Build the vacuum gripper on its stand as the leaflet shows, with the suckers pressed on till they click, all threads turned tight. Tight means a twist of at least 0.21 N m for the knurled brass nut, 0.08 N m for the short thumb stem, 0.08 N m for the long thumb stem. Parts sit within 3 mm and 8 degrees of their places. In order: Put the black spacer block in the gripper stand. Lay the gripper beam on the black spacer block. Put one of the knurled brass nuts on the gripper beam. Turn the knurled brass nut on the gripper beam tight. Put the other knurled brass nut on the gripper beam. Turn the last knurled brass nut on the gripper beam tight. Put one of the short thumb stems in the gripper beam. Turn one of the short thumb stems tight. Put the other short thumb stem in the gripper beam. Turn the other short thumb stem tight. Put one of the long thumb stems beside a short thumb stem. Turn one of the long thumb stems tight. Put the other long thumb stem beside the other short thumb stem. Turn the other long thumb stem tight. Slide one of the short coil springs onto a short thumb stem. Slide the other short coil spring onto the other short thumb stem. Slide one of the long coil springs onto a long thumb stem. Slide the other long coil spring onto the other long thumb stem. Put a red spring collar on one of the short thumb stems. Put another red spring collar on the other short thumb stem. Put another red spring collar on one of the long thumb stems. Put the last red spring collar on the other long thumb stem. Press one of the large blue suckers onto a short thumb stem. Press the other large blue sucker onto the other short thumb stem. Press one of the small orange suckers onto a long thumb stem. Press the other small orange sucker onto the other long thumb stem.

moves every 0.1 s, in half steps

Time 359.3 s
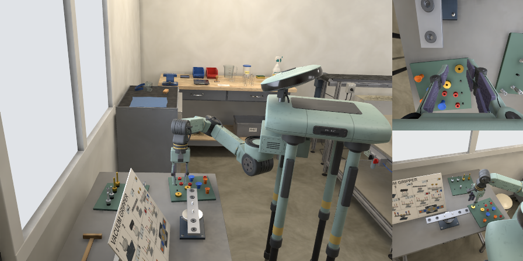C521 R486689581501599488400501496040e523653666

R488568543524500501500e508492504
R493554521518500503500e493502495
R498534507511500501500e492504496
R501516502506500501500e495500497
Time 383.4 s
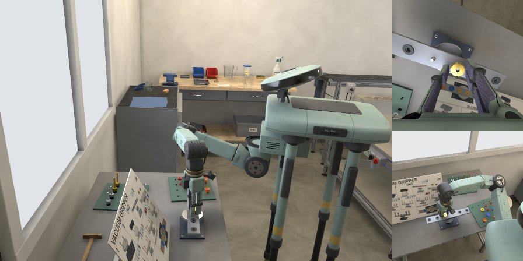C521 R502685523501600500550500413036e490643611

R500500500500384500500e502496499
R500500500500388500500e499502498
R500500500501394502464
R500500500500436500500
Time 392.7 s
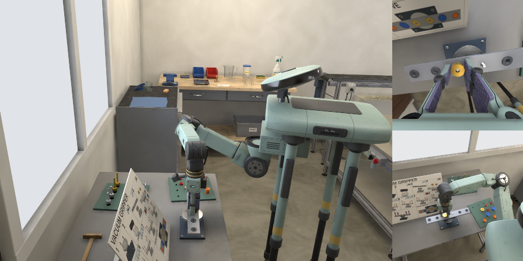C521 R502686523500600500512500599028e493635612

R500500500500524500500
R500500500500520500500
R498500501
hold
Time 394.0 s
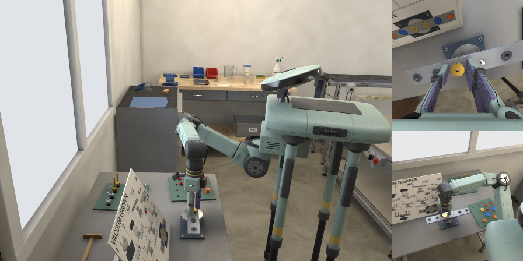C521 R501684523500600500523500597037e494633613

R502460506500496500500e503492500
R500454516500486500500
R496460539500470500500
R494470566500454500500
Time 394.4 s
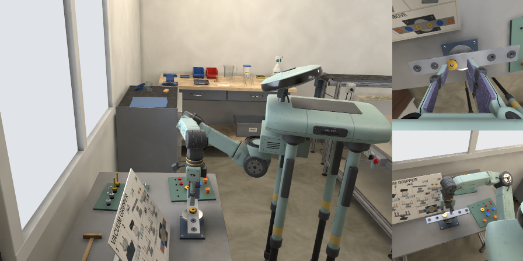C521 R501676527500600500512500599040e495632616

R492486596500444500500
R490498616500438500500e528540603
R489512627502436499500e549530619
R490520628503436500500e575506622
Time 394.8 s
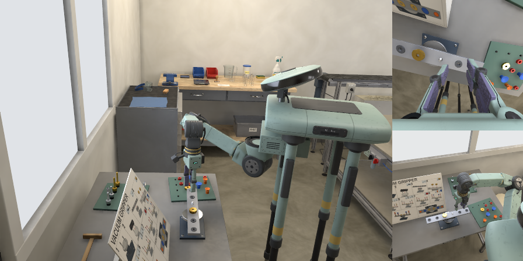C521 R499675549500600499471501596040e501640636

R490528628503434500500e590504623
R491534627502434499500e595514613
R491540623502436499500e603514600
R490544618503436500500e608514590
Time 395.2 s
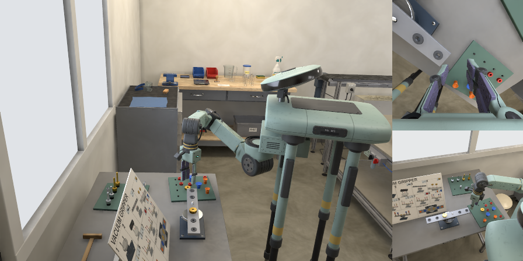C521 R497683579500600499427500568040e521642661

R491550610503436500500e600522574
R491554602502436499500e591526560
R494552579500440500500e571526541
R497548557501444502500e547536529
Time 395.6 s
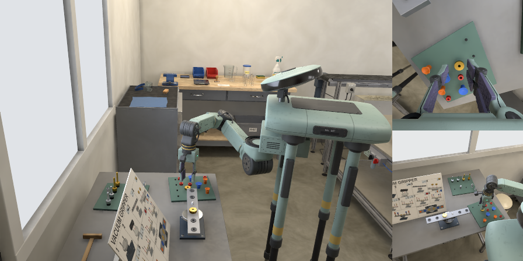C521 R495694598500600499404500529040e539648674

R498540532501456502500e520538515
R499526511502474499500e503524507
R500514503
R500504500501498502500
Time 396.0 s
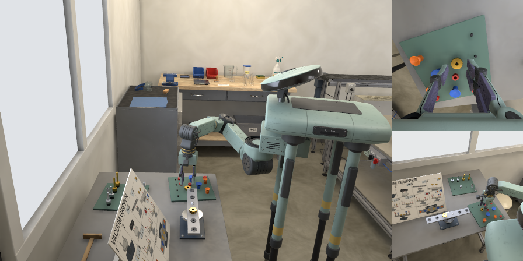C521 R495699601500600500401500513040e542653676

hold
R500500500500500500500
hold
hold
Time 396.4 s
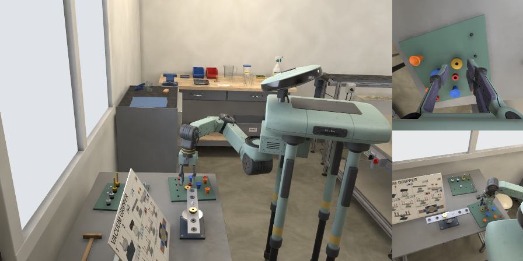C521 R495699601500600500401500513040e542653676

R500510497
R502520496
R503530498
R502532499
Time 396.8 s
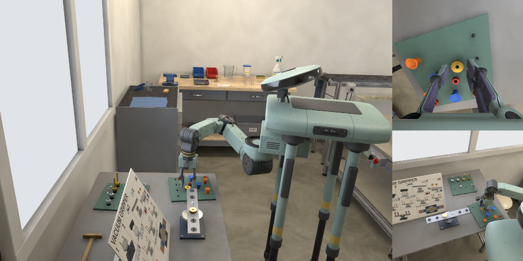C521 R495703600500600500401500513040e542655676

R502528499
R500518500
R500508500
hold
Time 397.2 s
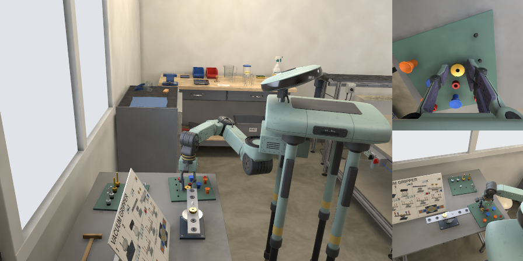C521 R495707600500600500401500513040e542657677

R500500500
R500500500500500500460
hold
hold
hold
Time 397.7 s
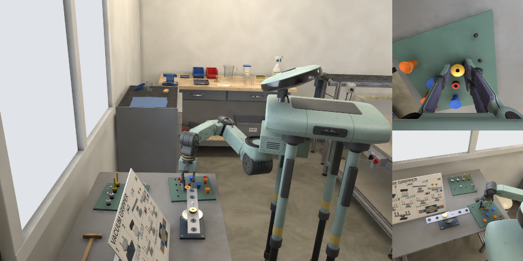C521 R495707600500600500401500513029e542657677

hold
hold
hold
hold
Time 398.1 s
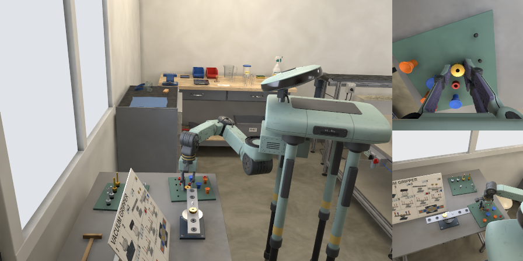C521 R495707600500600500401500513028e542657677

R500492500
R500482500500498500500
R500468497500490500500
R501456489500476500500
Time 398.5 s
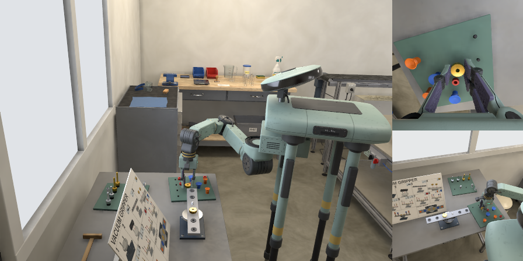C521 R495704600500600500401500510028e542656677

R502442470500450500500e478454482
R503436452500426500500e462448472
R504436435500410500500e449446462
R506440424500402500500e440450453
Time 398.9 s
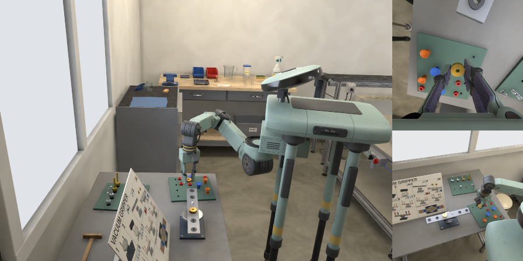C521 R496689589500600500411500455028e535646671

R507444415500398500500
R507448413500400500500
R507456413499400498500e414492428
R507460410499400498500e431472427
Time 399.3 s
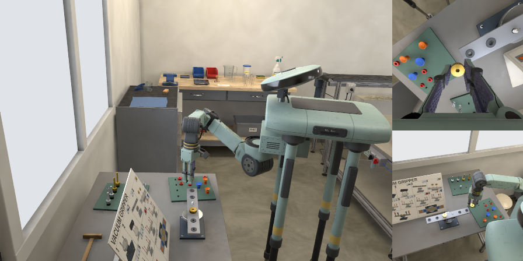C521 R498679570501600500465500406028e518641658

R508462404500398500500e431472417
R506466405498400501500e428492409
R508472407498400501500e427508405
R506480408500398500500e446490410
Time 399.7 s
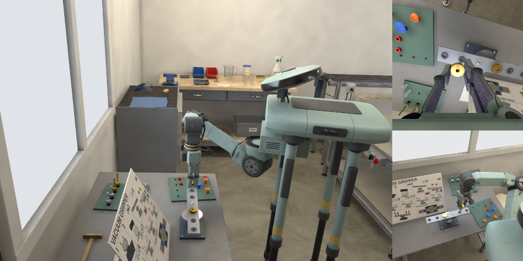C521 R499672551500600500536500407028e503638639

R506490418500398500500e459490420
R506500431500400500500e464506432
R504512451497406500500e475508453
R501520466497414500500e482514468
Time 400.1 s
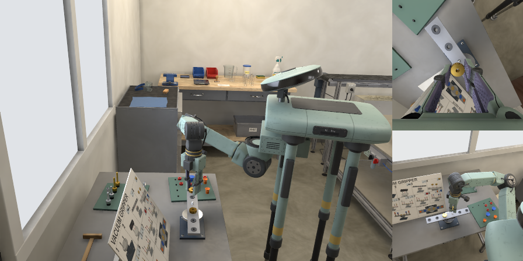C521 R500673538501600500588500452028e496638624

R502518480498434501500
R502516493500462500500
R499508498500482500500
R500504500500494500500
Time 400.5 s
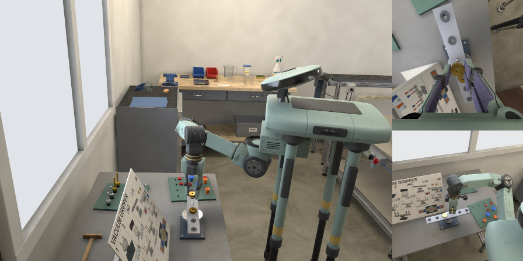C521 R501675536500600500597500476028e493642622

hold
hold
hold
R502516506
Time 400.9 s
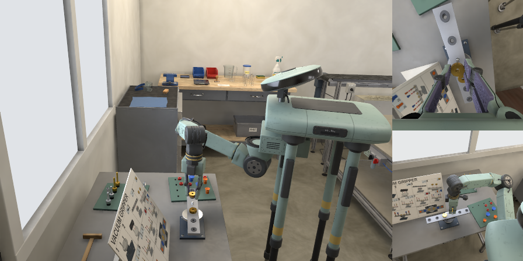C521 R501676536500600500597500476028e493642622

R503530510
R503534507
R502530503
R500524500
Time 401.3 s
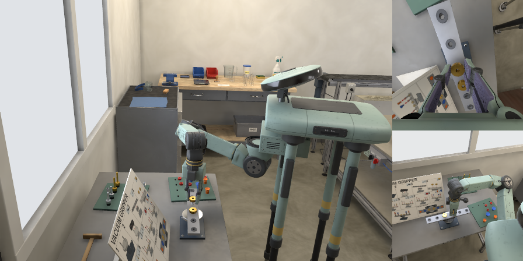C521 R501682537500600500597500476028e493645624

R500520500
R500512500
hold
hold
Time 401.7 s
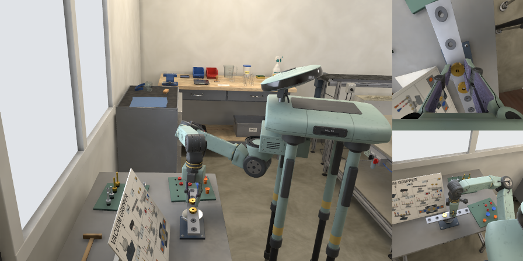C521 R501684537500600500597500476028e492646624

R500502500500542500500
R500502500500586500500
R500502500500606500500
R500502500500608500500e526446513
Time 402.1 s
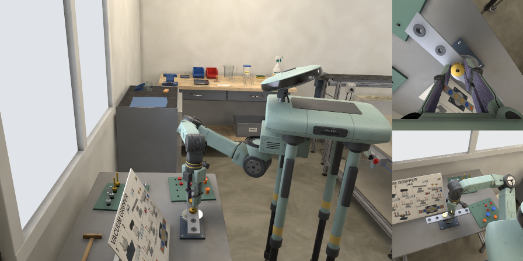C521 R501684537500600500574500433028e495640625

R500502500500608500500e524452511
R500502500500608500500e511480507
R500502500500610500500e505490503
R500502500500610500500e502496503
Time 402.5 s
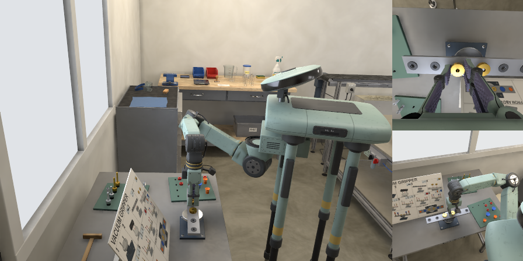C521 R501684537500600500496500400028e498634627

R500502500500608500500e500502503
R500502500500608500500e500502503
R500502500500608500500e497506500
R501502502500608500500e500504503
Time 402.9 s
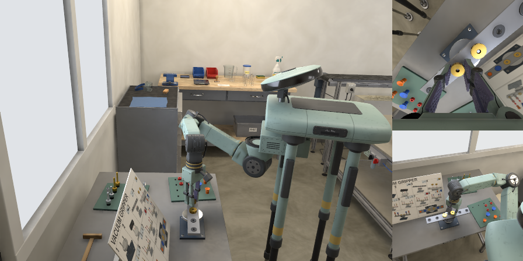C521 R501684537500600500427500432028e498634627

R501502502500606500500e498504501
R501502502500608500500e497506500
R501502502500610500500e501500502
R501502502500608500500e501498502
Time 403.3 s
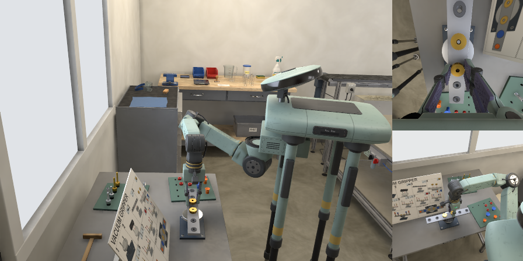C521 R501684537500600499400500503028e498635627

R501502502500606500500e503494500
R501502502500608500500e499502498
R501502502502608499500e500500500
R501502502502608499500e497504500
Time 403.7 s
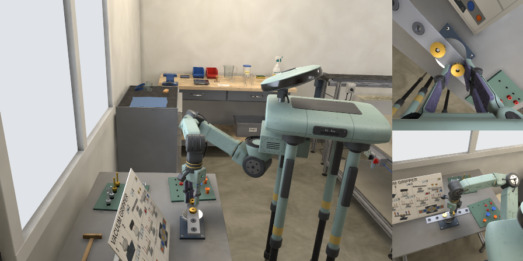C521 R501685537500600500424500565028e498634627

R501502502500608500500e496506498
R501502502500610500500e500500500
R501502502502608499500e500498497
R501502502502606499500e503494500
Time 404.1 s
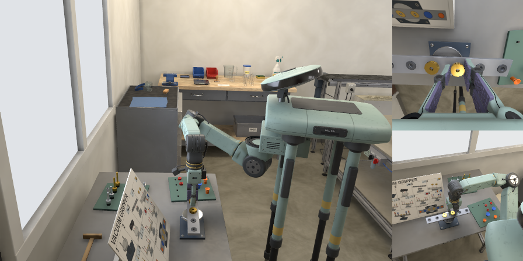C521 R501685537500600500502500600028e498634627

R501502502499606498500e498506501
R501502502500606500500e504494502
R501502502500610500500e500500500
R501502502500600500500e504492502
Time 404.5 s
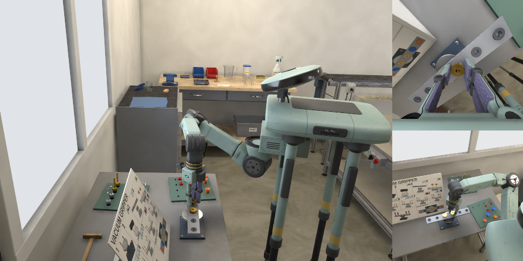C521 R501685537499600500571500571028e499633627

R501502502499566498500
hold
R501502502502504499500
hold
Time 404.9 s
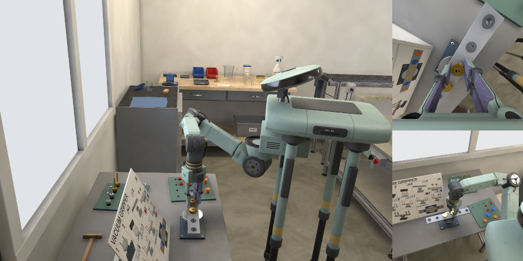C521 R501685537500600500584500555028e499632627

hold
R501502502500492500510
R501502502500478500508
R501502502502444499500
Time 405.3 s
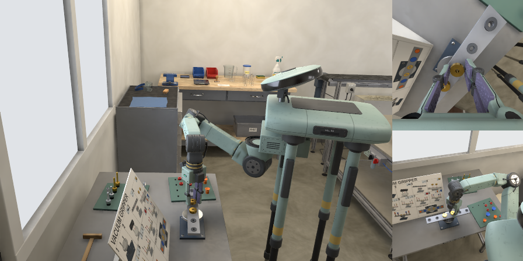C521 R501685537500600500577500563035e499633627

R500500500502408499500e474548490
R499500498500388500500
R500500497500384500500
R500500500500386500500e492518493
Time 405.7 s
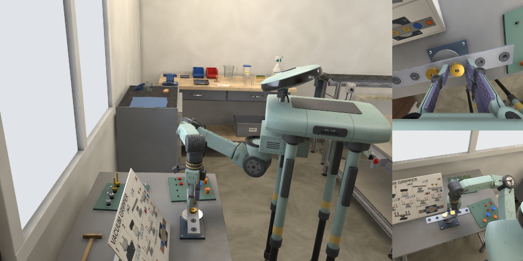C521 R501685537500600500509500600036e494643625

R500500500500386500500e503496500
R500500500500386500500e501498502
R502500499500386500500e501494502
R500500500500386500500e497506500
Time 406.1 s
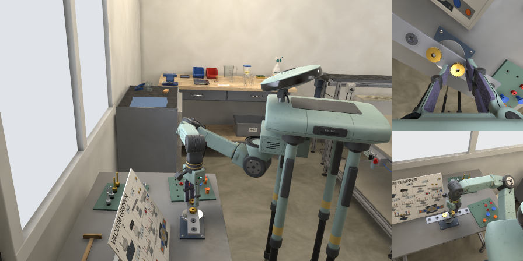C521 R501685537500600500442500581036e494642625

R500500500500386500500e500500500
R500500500500386500500e500502500
R500498500500384500500e502494503
R500500500500384500500e502494503
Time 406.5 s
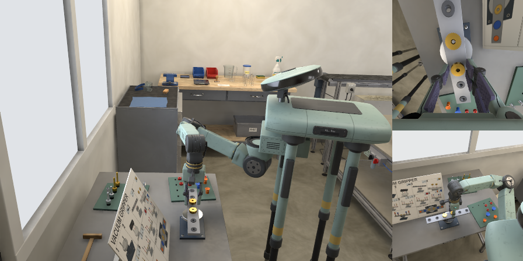C521 R501685537500600500400500502036e494643625

R500500500500388500500e499502498
R500500500500384500500e498504501
R500500500500384500500e497506500
R500500500500388500500e502494503
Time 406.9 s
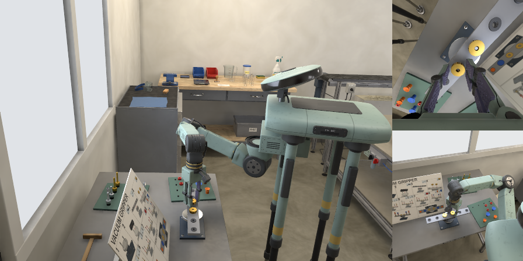C521 R501685537500600500430500428036e494643625

R500500500500386500500e501498502
R500500500500384500500e502496503
R500498500500384500500e498506497
R500498500500386500500e499502498
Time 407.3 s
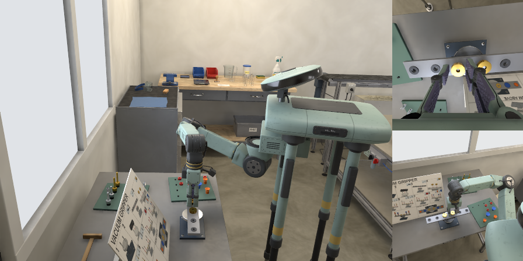C521 R501685537500600500506500400036e494643625

R500500500500386500500e502496499
R500500500500386500500e500500500
R500500500500386500500e503494500
R500500500500386500500e498506497
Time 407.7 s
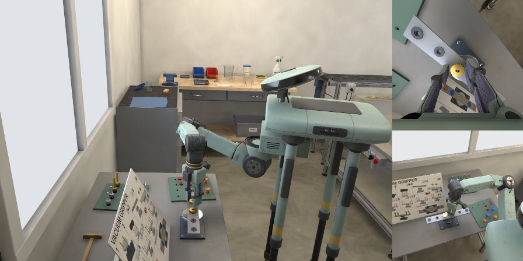C521 R501685537500600500577500437036e494642625

R500500500500396500464
R500500500500438500500
R499502498500492500500
R500500500500550500500
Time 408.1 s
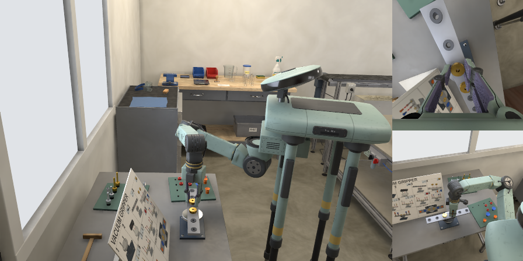C521 R501685537500600500594500467029e493646624

R500500500500592500500
R501500502500614500500
R500500500500614500500e528440513
R500500500500614500500e521458507
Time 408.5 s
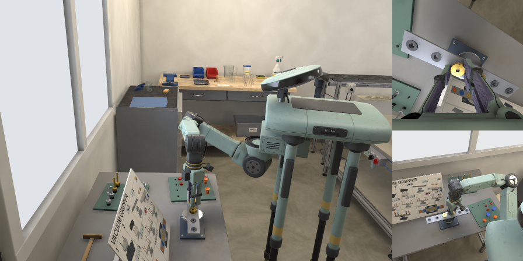C521 R501685537500600500539500408028e497636627

R500500500500616500500e507486502
R500500500500614500500e497504500
R500500500500614500500e496506498
R500500500500616500500e501498502
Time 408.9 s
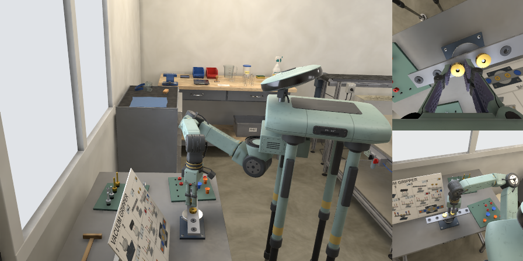C521 R501685537500600500460500408028e498635627

R500500500500614500500e500502500
R500500500500616500500e501498502
R500500500500614500500e500500500
R500500500500614500500e498502501
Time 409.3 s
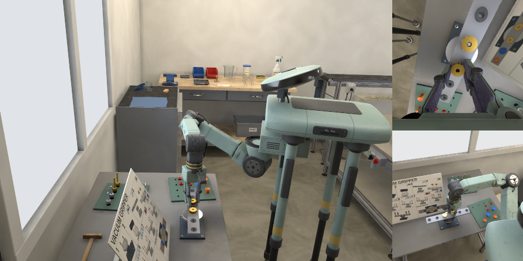C521 R501685537500600500405500468028e498634627

R500500503500612500500e501498502
R500500503500616500500e498502501
R501500502500614500500e501498502
R501500502500614500500e501498502
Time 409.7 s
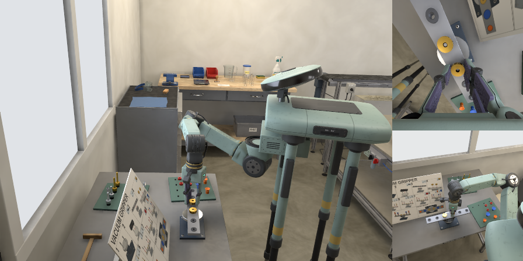C521 R501685537500600500412500548028e498635627

R501500502500616500500e500502500
R501500502500612500500e501498502
R501500502500614500500e499502498
R501500502500614500500e501498502
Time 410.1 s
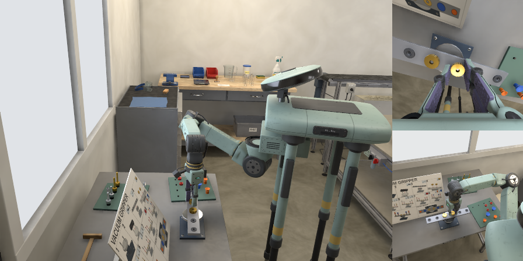C521 R501685537499600500475500597028e498634627

R501500502499614498500e501500502
R501500502499616498500e500502503
R501500502499614498500e502496503
R501500502500616500500e504492502
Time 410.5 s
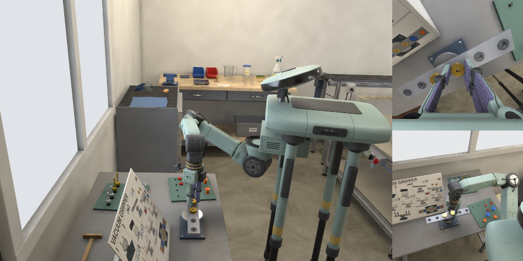C521 R501685537500600500554500584028e498634627

R501500502500608500500e504494502
R501500502500568500500
R501500502500526500500
hold
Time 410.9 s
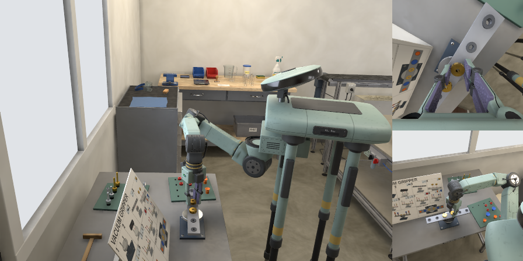C521 R501685537500600500584500555028e499632627

hold
R501500502500492500510
R501500502500478500508
R501500502500444500500
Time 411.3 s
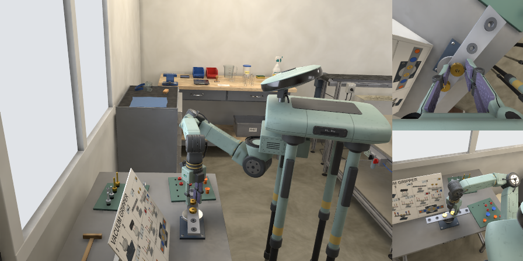C521 R501685537500600500577500564036e499633627

R500500500500408500500e477548493
R500500497500390500500
R500500497500386500500e483536491
R500500500500386500500e492518496
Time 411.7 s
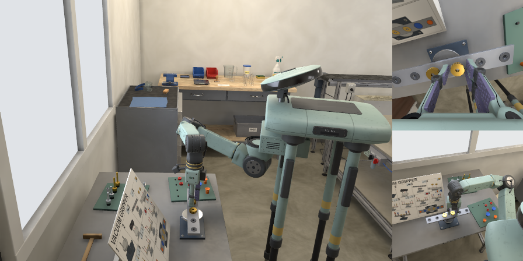C521 R501685537500600500520500598036e494642625

R500500500500386500500e501498502
R500500500500384500500e499504498
R500500500500386500500e500500500
R500500500500384500500e499502498
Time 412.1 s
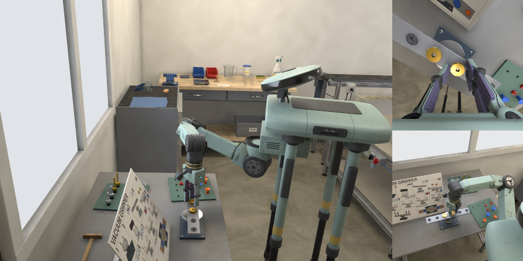C521 R501685537500600500434500575036e494643625

R500500500500384500500e501496502
R500500500500386500500e503494500
R500500500500388500500e500500500
R500500500500386500500e500500500
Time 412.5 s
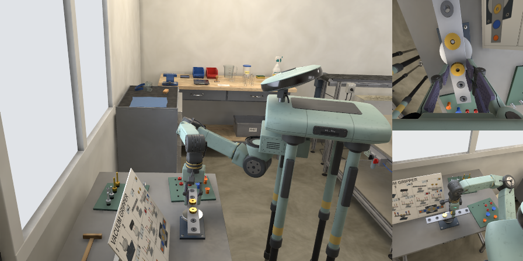C521 R501685537500600500401500513036e494642625

R500500500500384500500e497506500
R500500500500386500500e501496502
R500500500500386500500e500500500
R500500500500384500500e501498502
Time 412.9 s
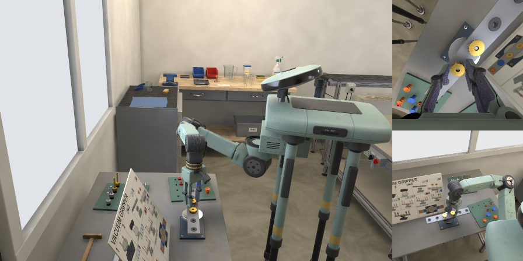C521 R501685537500600500424500435036e494642625

R500500500500386500500e497506500
R500500500500388500500e499502498
R500500500500386500500e501496502
R500500500500386500500e500500500
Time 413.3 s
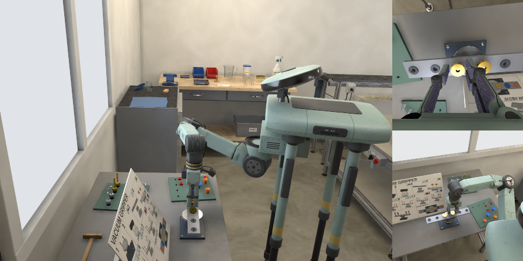C521 R501685537500600500506500400036e494643625

R500500500500386500500e502494503
R500500500500384500500e498506497
R500500500500384500500e500500500
R500500500500386500500e496510498
